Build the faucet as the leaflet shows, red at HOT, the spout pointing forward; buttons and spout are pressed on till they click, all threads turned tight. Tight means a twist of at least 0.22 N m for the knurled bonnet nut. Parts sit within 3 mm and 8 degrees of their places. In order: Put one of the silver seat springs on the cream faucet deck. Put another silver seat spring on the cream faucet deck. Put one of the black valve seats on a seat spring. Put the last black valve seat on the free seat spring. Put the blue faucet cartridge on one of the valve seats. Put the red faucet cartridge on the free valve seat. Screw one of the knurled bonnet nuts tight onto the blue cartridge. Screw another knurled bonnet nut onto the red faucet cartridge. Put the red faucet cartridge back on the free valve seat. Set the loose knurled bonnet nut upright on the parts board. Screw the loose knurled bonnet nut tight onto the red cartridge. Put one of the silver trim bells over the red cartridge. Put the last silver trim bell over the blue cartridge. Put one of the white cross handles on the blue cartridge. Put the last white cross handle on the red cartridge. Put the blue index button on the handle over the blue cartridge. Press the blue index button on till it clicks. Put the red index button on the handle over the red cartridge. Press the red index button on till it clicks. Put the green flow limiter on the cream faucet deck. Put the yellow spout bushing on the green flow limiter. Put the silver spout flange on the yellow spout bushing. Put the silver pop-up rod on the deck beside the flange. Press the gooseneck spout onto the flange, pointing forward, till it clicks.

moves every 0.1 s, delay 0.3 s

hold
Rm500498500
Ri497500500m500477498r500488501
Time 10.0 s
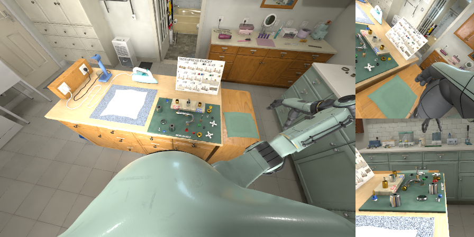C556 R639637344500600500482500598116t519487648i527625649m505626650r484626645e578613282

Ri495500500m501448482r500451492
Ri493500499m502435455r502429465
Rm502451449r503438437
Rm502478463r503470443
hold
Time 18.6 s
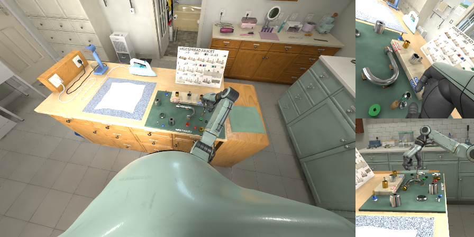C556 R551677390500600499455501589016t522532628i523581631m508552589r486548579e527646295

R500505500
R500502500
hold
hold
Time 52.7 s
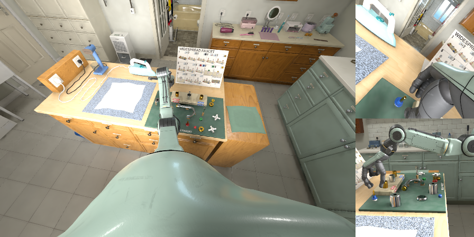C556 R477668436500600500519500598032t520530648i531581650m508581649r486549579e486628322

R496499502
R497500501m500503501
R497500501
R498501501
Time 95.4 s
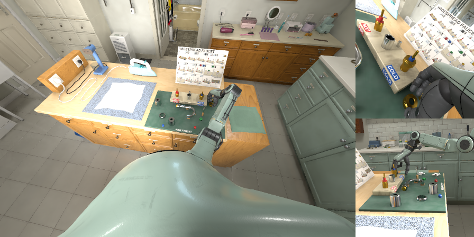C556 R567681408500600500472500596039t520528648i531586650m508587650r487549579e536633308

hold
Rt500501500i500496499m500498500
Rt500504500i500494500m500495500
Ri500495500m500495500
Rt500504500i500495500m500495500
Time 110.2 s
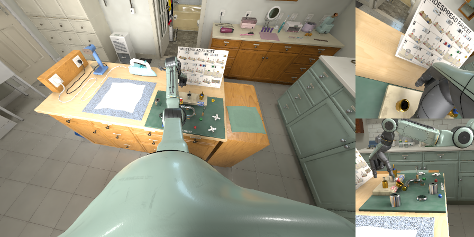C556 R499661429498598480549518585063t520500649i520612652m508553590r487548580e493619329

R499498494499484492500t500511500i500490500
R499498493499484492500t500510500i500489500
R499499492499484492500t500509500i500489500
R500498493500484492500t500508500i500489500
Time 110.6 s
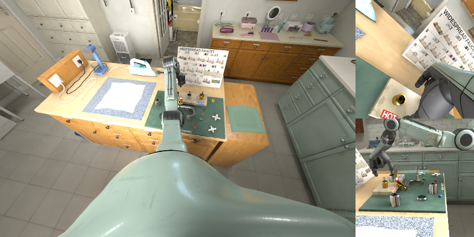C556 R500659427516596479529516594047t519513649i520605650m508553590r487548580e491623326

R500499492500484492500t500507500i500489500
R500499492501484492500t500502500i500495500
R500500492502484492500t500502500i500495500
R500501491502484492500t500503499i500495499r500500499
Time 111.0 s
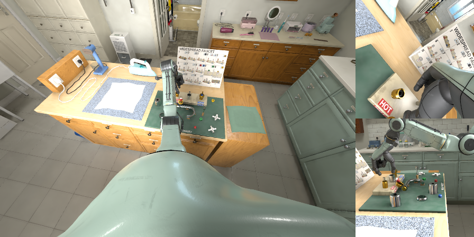C556 R500658424533593485507514599029t519524649i520591650m508553590r487548580e490630321

R500501490502484492500t501514497i502484497m500500497r500500497
R500500491502484493500t500501500i500499500m499500500r500501500
R500501491503484493500t501507499i501493499m500500499r500500499
R501501491504484493500t499493502i498508502m500500502r500500502
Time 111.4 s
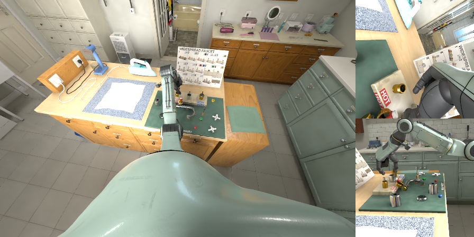C556 R501658420546589497483511598022t519528648i520584650m508553590r487548579e491637314

R501502490504484493500t500495501i499505501
R502502490504484494500
R502502490505484494500
R502502490506484494500
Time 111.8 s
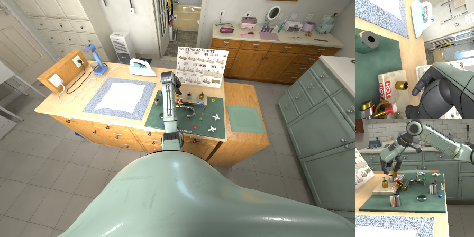C556 R501658417554583515460510591016t520532648i520581650m508553589r487548579e492645305

R502503490506484494500
R502504491506484495500
R503504491506484496500
R503504491506484496500
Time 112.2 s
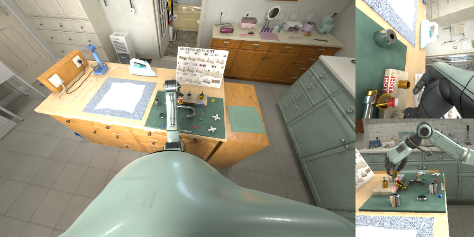C556 R502659414556575536440507579022t520528649i520584650m508553590r487548580e495652295

R503504491507484496500
R503505491507484496500
R504505491507484497500
R504505492508484497500
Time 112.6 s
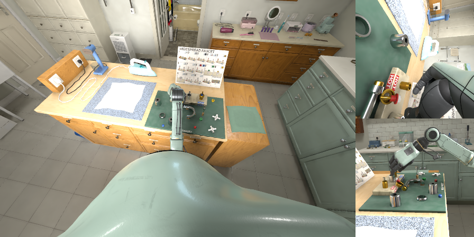C556 R503660410549567556422505563022t520528649i520584650m508553590r487548580e498657285

R504507492508484498500
R504508492508484498500
R504508493508483498500
R503509494507483499500
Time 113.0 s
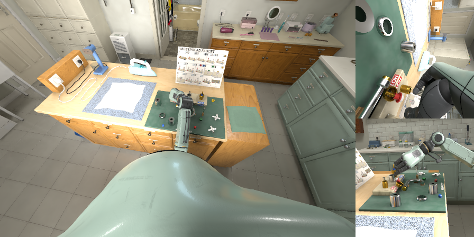C556 R504662407536557574409503542022t520528649i520584650m508553590r487548580e502660276

R503510496507485500500
R503510497507487500500
R502508498505490500500
R501505499503494500500
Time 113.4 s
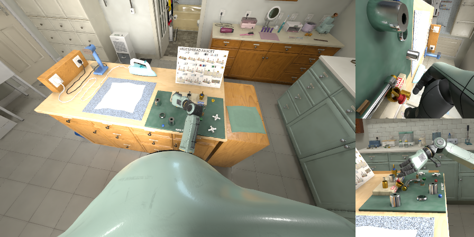C556 R504665405517547587402501518022t520528649i520584650m508553590r487548580e505660273

R501504500501497500500
R500503500
hold
hold
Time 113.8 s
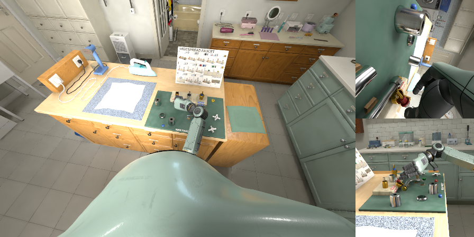C556 R505668404505540591400500506022t520528649i520584650m508553590r487548580e506660273

hold
R500503504
R500505507
R500506509
R500506508
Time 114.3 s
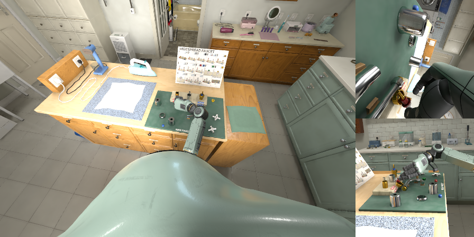C556 R505669405505541591400500505022t520528649i520584650m508553590r487548580e506660274

R500505508
R500504507
hold
hold
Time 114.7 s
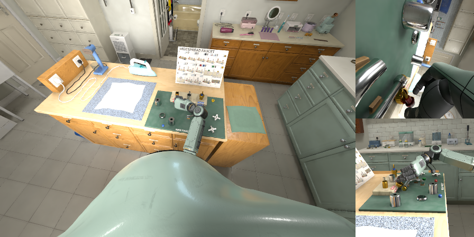C556 R505671408505541591400500505022t520528649i520584650m508553590r487548580e507659277

hold
Rt500504500i500495500
Rt500506500i501494500
Ri501494500
Rt500505500i501494500
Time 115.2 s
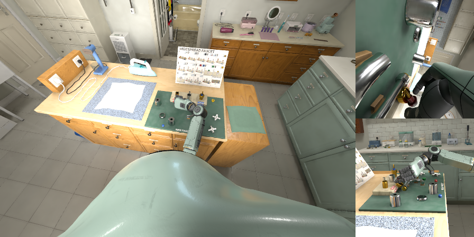C556 R505672410505541591400500505022t520528649i520584650m508553590r487548580e507659277

R500500500t500504500i501494500
Ri500494500
Rt500502499i500496499
Rt501507498i501492497m500500497r500500497
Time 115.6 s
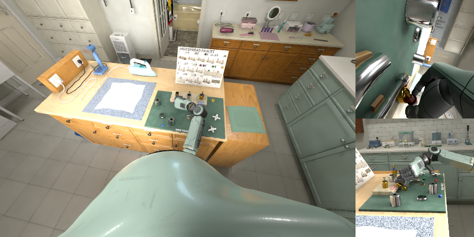C556 R505672410505541591400500505013t520534649i521577651m508553590r487548580e507659277

Rt501512497i502488496m500499496r500500496
Rt501513496
Rt501514497i502488497m500500496r500500496
Rm500500496
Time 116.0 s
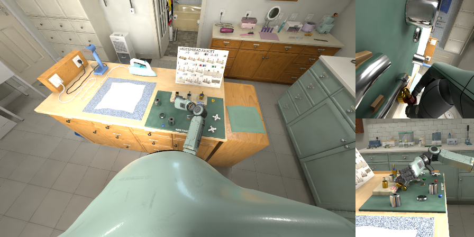C556 R505672410505541591400500505011t520534649i521575650m508553588r487548578e507659277

Rm500500496r500500497
R500499500m500500496r500501497
R500497500
R500496500m500500496r500501497
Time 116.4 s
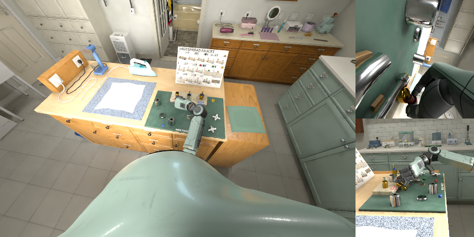C556 R505672410505541591400500505010t520535649i521575650m508553583r487549574e507659277

R500495500
R500494500m500500497r500501497
R500493500
R500492500m500501498r500501498
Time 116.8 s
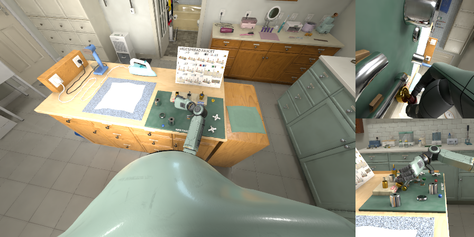C556 R505671410505541591400500505010t520535649i521575650m508553579r487550571e507659278

R500492500
R500493500
R500495500
hold
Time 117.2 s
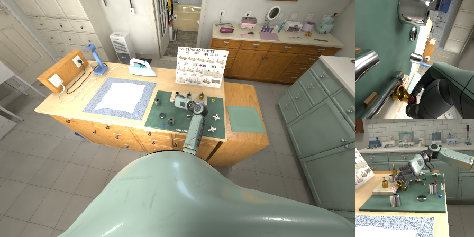C556 R505668410505541591400500505010t520535649i521575650m508553576r487551568e507659278

hold
hold
R499499501499503500500
R498498501498507500500
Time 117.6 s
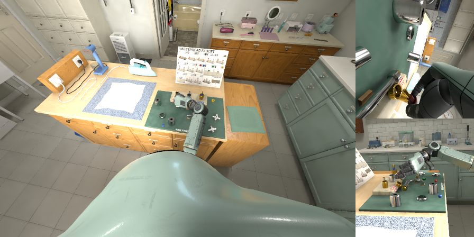C556 R505666410505541591400500505010t520535649i521575650m508553576r487551568e508658279

R497496501498511500500
R497496501497514501500
R497495502497517503500
R496495503497517504500
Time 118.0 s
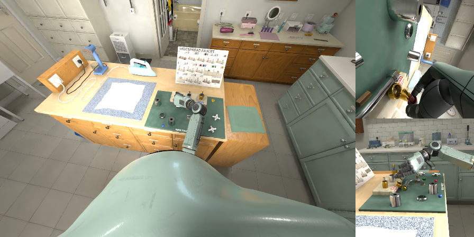C556 R505665410514543589401500515010t520535649i521575650m508553576r487551568e505659277

R496496503496517505500
R497496503497517506500
R497495503497517507500
R497496503497516508500
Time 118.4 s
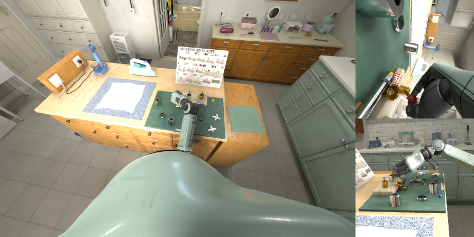C556 R504664411533550580408496540010t520535649i521575650m508553576r487551568e502660275

R497496504498516509500
R497497504498515509500
R497497504498514510500
R498497504498514512500
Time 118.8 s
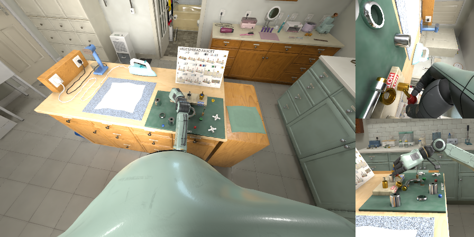C556 R504662412545558568422488562010t520535649i521575650m508553576r487551568e499660276

R499497504499514512500
R499497504499514512500
R498497504499513513500t502512497m500501500r499501500
R499497504500512514500
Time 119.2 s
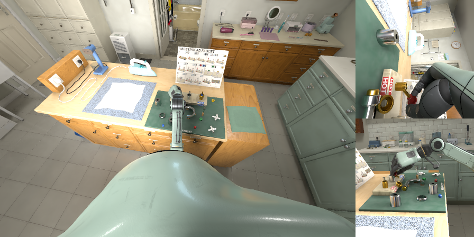C556 R503662413548567556440478577010t520535649i521575650m508553576r487551568e497659280

R499497504501512514500
R499497503501511514500
R500497503500511514500
R500498504501511514500
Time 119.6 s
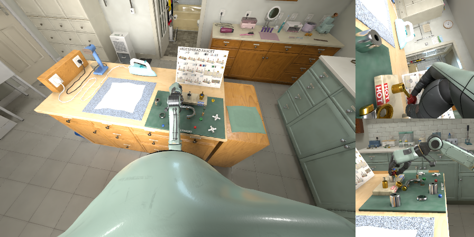C556 R502661415543577547462468587011t520535649i521575650m508554576r486552568e496657283

R500498504501510515500
R500499503501510515500
R500498503502510515500
R500498502502510515500
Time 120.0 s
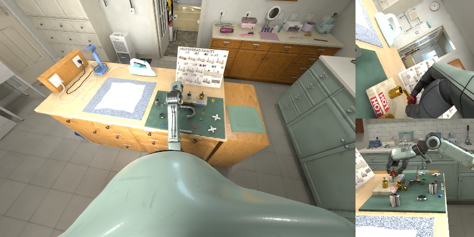C556 R502660416532585541485461591011t520535649i521575650m508554576r486552568e495656286

R501498502502510515500
R501499503503509515500
R500499503503509515500
R500499502503510515500
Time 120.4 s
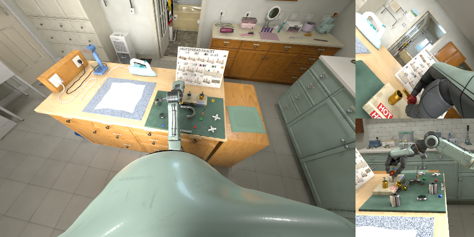C556 R501660417517590540509458590011t520535649i521575650m508554576r486552568e496655288

R500500502504510515500
R500500502504509515500
R501500502504509514500
R501500502504510514500
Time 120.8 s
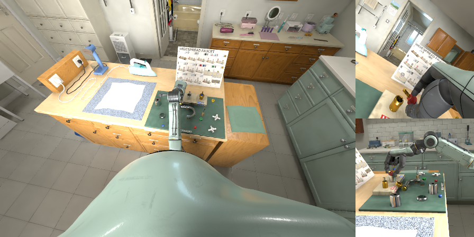C556 R501660418502590543532458585011t520535649i521575650m508554576r486552568e496655288

R500501502504510514500
R499501502504510514500
R499501502505511514500
R500500501505511514500
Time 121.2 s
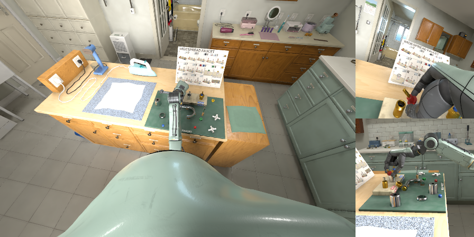C556 R500659420489586550553463577011t520535649i521575650m508554576r486552568e496656287

R499500501505511513500
R499501502505512513500
R499502502505513512500
R499502501505513512500
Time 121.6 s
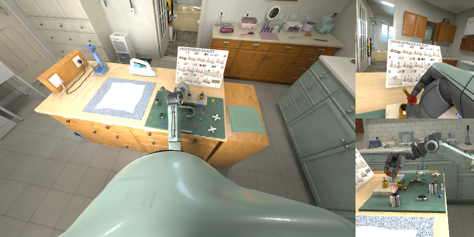C556 R500659421480579558572471564011t520535649i521575650m508554576r486552568e495656286

R498502501506513511500
R498502502506513511500
R497502502506514510500
R497502502506515509500
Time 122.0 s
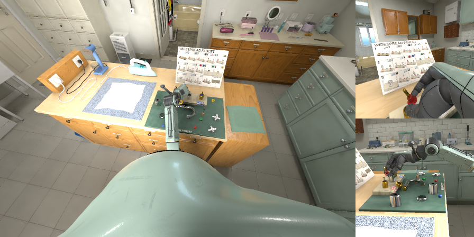C556 R499660422479570569587481546011t520535649i521575650m508554576r486552568e493656285

R497502501506515508500
R497503502505516508500
R497503502505516507500
R497503502506516506500
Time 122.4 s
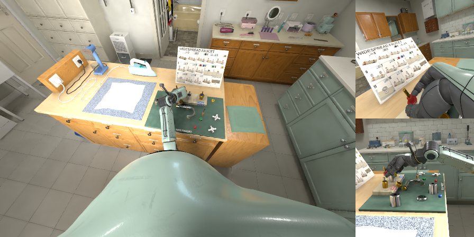C556 R498661423486560579597491524011t520535649i521575650m508554576r486552568e490656286

R496503502506517504500
R496504502505518503500
R496505502504518502500
R496505502504517502500
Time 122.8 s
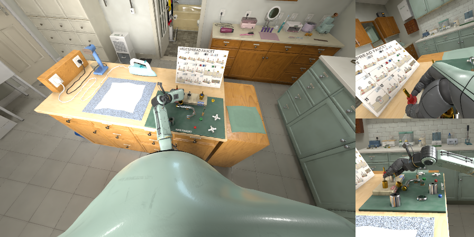C556 R497662424501552585600499499011t520535649i521575650m508554576r486552568e485653291

R497505502504516501500
R498505502503514499500
R498504501502511499500
R498503500501507499500
